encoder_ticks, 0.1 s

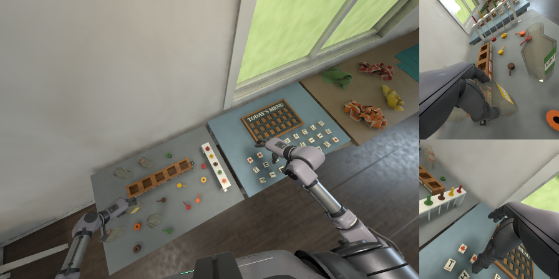R joints -27 42 131 35 -58 1, 350 -331 1092, 0 0 -100, 91 42 0, 96, tips 15 -12 123, 26 105 124, 5 106 125, -16 106 122, -40 102 103. L joints -25 43 84 89 -48 -85, 241 452 881, 0 0 -100, -60 80 0, 49, tips 15 -14 124, 23 -78 125, 5 -78 125, -11 -40 63, -27 -38 56. Torso joints 702. Base. Camera 215 -12 1789, 35 -7 -93, -20 -98 0
1736,2521,3541,2452,1385,2063,96,15,-12,123,26,105,124,5,106,125,-16,106,122,-40,102,103,1761,2541,3002,3062,1504,1085,49,15,-14,124,23,-78,125,5,-78,125,-11,-40,63,-27,-38,56,702,0,0,2048

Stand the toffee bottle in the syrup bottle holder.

1738,2519,3541,2452,1383,2061,96,15,-12,123,26,105,124,5,106,125,-16,106,122,-40,102,103,1721,2610,3098,3059,1504,1132,34,17,-41,119,22,-62,122,5,-65,122,-11,-40,61,-27,-38,55,702,0,0,2048
